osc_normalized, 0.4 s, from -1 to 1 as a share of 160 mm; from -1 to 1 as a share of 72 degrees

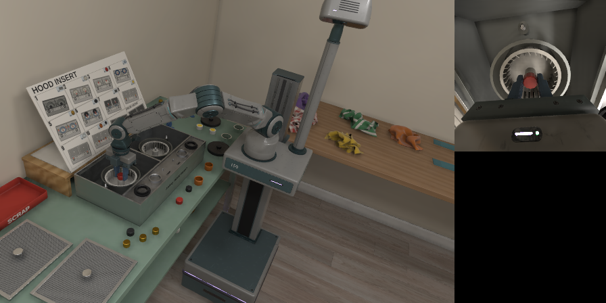R 480 -439 906, 0 0 -100, 1 100 0, 29. Base. Camera 1362 277 1834, -79 -26 -56, -41 90 16

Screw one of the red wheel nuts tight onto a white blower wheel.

[0.000, 0.000, 0.003, 0.001, 0.002, 0.040, 0.20, 0.001, 0.000, 0.001]
